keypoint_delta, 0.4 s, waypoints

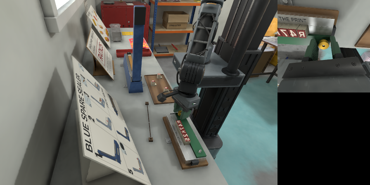R 191 451 463, 0 100 -1, -42 1 91, 34. Base. Camera 511, 2 61 79, 100 -3 0

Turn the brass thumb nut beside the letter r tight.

R500500500491501532511500469
